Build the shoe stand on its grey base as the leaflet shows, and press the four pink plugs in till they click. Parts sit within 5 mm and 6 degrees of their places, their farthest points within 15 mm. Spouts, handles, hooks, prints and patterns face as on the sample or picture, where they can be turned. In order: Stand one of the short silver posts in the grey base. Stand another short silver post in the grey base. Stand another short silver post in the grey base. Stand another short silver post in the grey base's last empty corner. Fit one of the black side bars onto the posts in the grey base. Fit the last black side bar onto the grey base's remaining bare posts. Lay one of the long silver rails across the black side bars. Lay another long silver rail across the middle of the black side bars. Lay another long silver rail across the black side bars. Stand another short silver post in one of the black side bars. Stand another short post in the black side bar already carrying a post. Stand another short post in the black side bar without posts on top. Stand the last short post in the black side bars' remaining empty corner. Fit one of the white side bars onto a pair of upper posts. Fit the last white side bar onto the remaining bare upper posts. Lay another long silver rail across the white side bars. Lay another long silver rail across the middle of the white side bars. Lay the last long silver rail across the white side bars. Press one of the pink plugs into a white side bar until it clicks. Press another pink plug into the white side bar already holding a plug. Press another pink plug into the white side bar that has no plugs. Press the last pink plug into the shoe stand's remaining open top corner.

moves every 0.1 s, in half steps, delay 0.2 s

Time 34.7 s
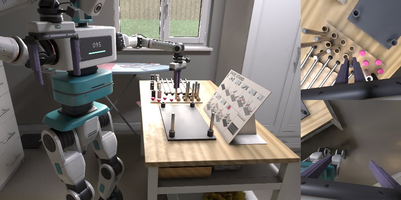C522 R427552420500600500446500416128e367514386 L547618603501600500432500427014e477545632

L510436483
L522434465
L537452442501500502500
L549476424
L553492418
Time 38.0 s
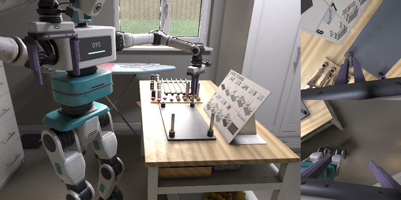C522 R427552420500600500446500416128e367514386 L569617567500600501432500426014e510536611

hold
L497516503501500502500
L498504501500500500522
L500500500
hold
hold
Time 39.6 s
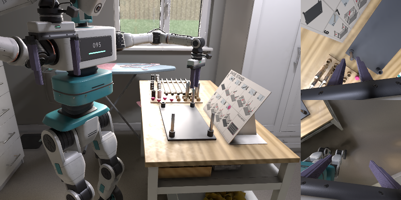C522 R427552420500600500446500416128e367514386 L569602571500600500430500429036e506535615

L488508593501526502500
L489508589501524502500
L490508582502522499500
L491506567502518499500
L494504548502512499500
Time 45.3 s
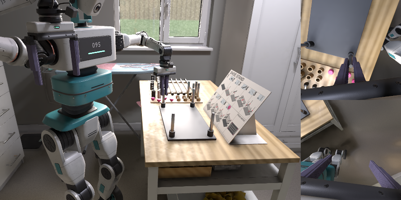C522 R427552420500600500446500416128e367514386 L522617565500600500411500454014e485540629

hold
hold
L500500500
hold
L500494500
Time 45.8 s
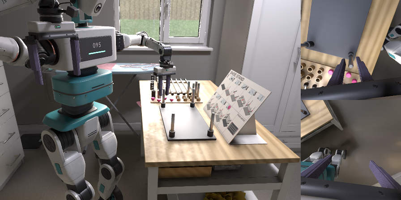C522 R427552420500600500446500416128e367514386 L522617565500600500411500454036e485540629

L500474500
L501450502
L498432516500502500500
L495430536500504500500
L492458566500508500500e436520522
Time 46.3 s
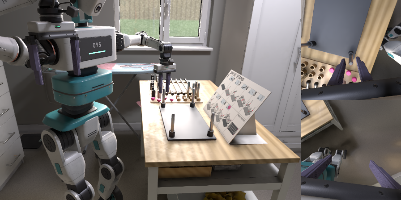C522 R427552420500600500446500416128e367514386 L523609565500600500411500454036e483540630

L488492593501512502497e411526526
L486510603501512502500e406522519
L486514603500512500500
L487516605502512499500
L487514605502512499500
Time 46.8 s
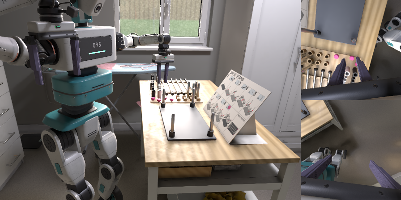C522 R427552421500600500446500416128e367514386 L520603587500600499407499462033e460546635

L488512602502512499500e438508497
L488512602502512499500e450510494
L488514602502512499500e455504495
L488514602502512499500e464496495
L486512603503512501500e472498496
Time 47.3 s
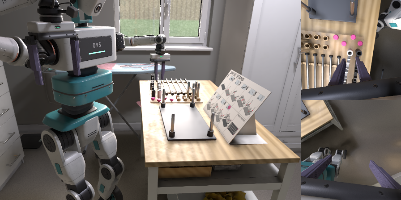C522 R427552420500600500446500416128e367514386 L516606616500600499404500473033e443547635

L489512604502512499500e486500497
L489512604502512499500e488498498
L486512603502512499500e496496500
L486512603502512499500e503496501
L488512602502514499500e514498503
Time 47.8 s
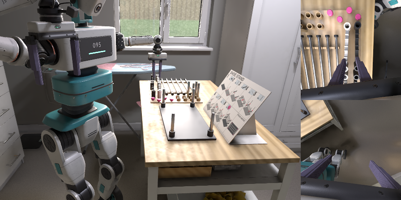C522 R427552420500600500446500416128e367514386 L513610645500600499401500484033e439547634

L490512601503514501500
L490514601503512501500
L490512601502512499500
L489510595502512499500
L492508577504508498500
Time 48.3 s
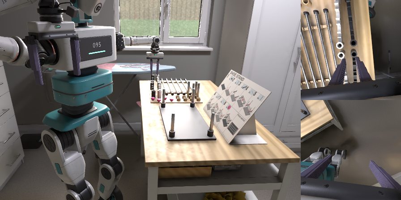C522 R427552420500600500446500416128e367514386 L509613674500600499400499496033e446546635

L499506555504506500500
L501504528503504501500
hold
hold
hold
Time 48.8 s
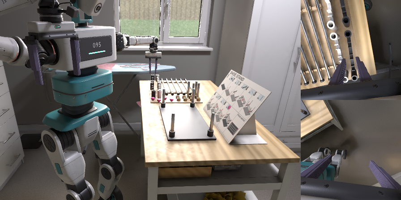C522 R427552420500600500446500416128e367514386 L507615689500600499400500502033e455545636

L498524501
L496552502502500499500
L496568502
L500574500
L502562499
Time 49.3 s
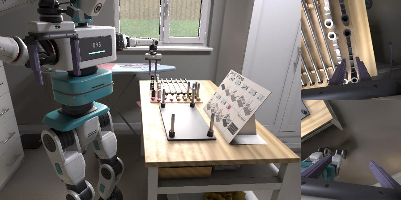C522 R427552420500600500446500416128e367514386 L506623689500600500400500502033e455549635

L502542499
L500522500
hold
hold
L500500500500500500467
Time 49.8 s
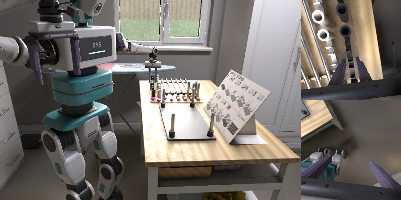C522 R427552420500600500446500416128e367514386 L506635689500600501400500502033e457554634

hold
hold
hold
hold
hold
hold
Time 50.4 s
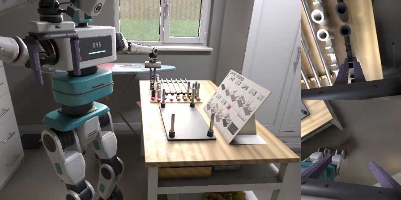C522 R427552420500600500446500416128e367514386 L506635689500600501400500502015e457554634

hold
L500472500
L501442497500498500500
L502422480500494500500
L509414458500490500500
L514422434498486501500
L518440413498482501500
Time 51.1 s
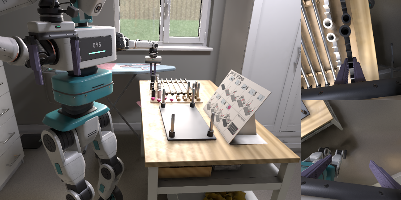C522 R427552420500600500446500416128e367514386 L508619685500600501400500498015e450547635

L520460401498478501500
L522474396497476499500e477508496
L523482393497476499500
L524486391497476499500
L524488391496476502500
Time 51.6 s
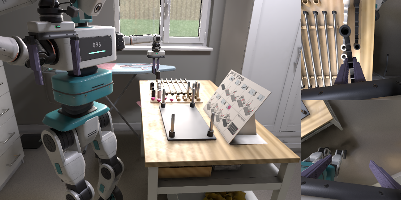C522 R427552420500600500446500416128e367514386 L513608658500600502403501478015e441545635

L524486391496476502500
L524486391497476499500e520506502
L524486391497476499500e529506503
L523486391498476501500e538504504
L525486392498476501500e549500504
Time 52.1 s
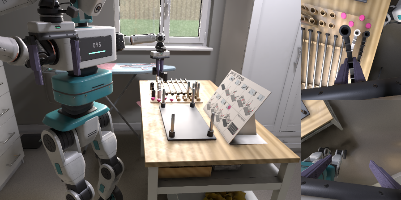C522 R427552420500600500446500416128e367514386 L519604628500600501410501456015e445546635

L525486392498476501500e557498503
L523484393498476501500e563498500
L523484393497476499500
L523486393497476499500
L523486393498476501500
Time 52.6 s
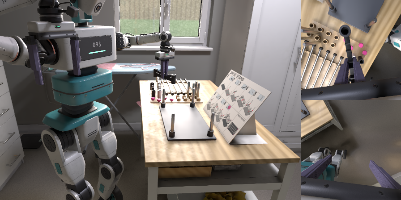C522 R427552420500600500446500416128e367514386 L526600598500600501423501436015e462544635

L523484393498476501500
L523484393498476501500
L523484393499476498500
L523486393499474498500
L523490393498474501500
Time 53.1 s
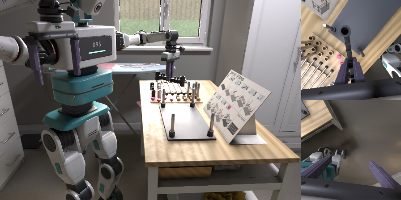C522 R427552420500600500446500416128e367514386 L532596568500600501439501421015e489539628

L523494393498476501500
L523498393497476499500
L525500392499476498500
L525502392499476498500
L523504391497476499500e559482411
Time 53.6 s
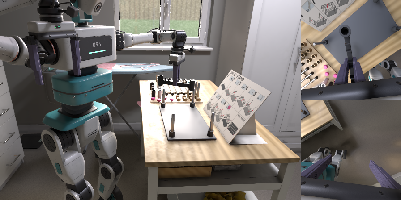C522 R427552420500600500446500416128e367514386 L539594538500600501460501408015e513534607

L523506393497476499500
L524504395499476498500
L523504393499476498500
L523506393497476499500
L523508393497476499500
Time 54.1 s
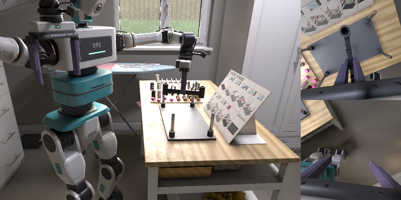C522 R427552420500600500446500416128e367514386 L545596508500600501482501402015e527531580

L524512395499476498500
L523516402499478498500
L520516423499484498500e499504423
L515514446497488499500e497500445
L508508473
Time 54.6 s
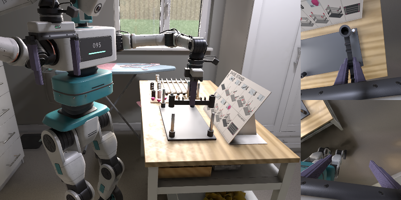C522 R427552420500600500446500416128e367514386 L551599480499600501503501400015e530532552

L503502492499498498500
L501500502
hold
L501500502
L501510502
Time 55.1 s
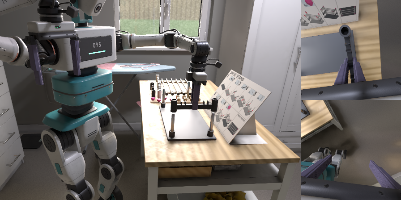C522 R427552420500600500446500416128e367514386 L551601477500600501507501400015e530532549

L501520502498500501500
L500522500
L500520500
L499524503503500501500
L500530504504500500500
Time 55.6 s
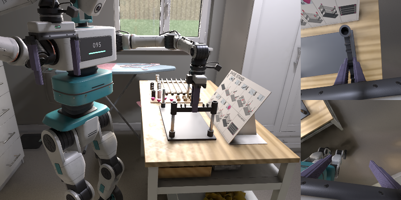C522 R427552420500600500446500416128e367514386 L551605477500600500506500400015e530534549

L500542504507500501500
L500544506507500501500
L499530507
hold
L498518505
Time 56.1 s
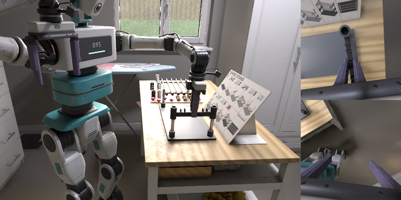C522 R427552420500600500446500416128e367514386 L551610477500600503506503400015e530537547

hold
hold
L500510504
L501502502500500500525
L501500502
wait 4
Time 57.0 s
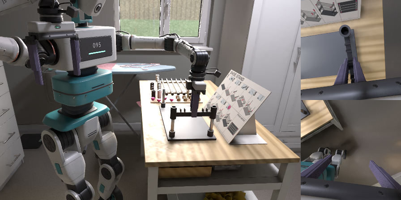C522 R427552420500600500446500416128e367514386 L552610477500600503506503400033e530537547

L500494500
L500472500
L499448503500502500500
L496432517500506500500e501462517
L488428535500510500497
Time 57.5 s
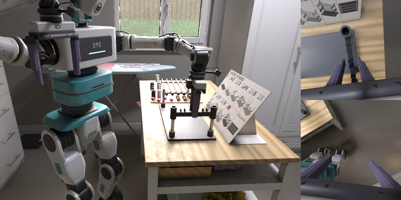C522 R427552420500600500446500416128e367514386 L552606478500600503506503400040e530534548

L481452564500518500500
L474484590501526502500
L470500601501530502500
L469504604501532502497
L471504603501530502500
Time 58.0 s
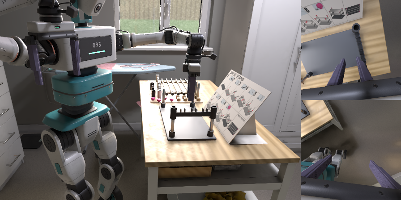C522 R427552420500600500446500416128e367514386 L547594494501600502489502401037e530529569

L470504601501530502500e469504599
L470504601501530502500
L471504603501530502500
L469504604501530502500
L468504602503530501500
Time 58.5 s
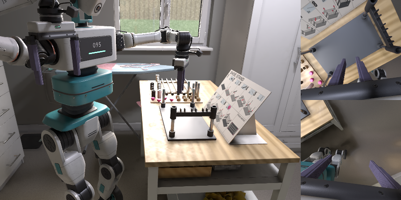C522 R427552420500600500446500416128e367514386 L539594522501600501461501408034e520532598

L470502601503530501500
L470502601501530502500
L470504601501530502500
L470504601501530502500
L470506601501530502500e398526557
